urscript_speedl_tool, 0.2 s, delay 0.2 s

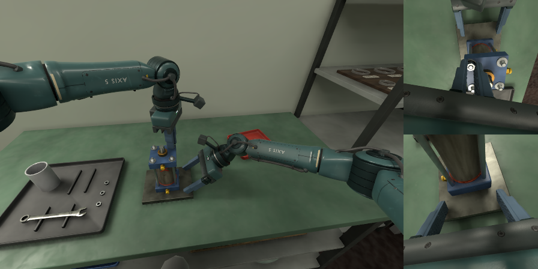R -49 472 377, -78 62 -10, -12 0 99, 85. L -91 336 401, -1 100 -1, -17 -1 -99, 13. Base. Camera 501, 0 61 80, 100 0 0

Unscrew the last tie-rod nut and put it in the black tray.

speedl(in_tool([0.000, 0.000, 0.000, 0.00, 0.00, 0.00]), a=5) # right
rq_move(58) # right
speedl(in_tool([-0.001, 0.000, -0.002, 0.00, 0.03, -2.24]), a=5) # left
rq_move(233) # left
set_base([0.000, 0.000, 0.00])
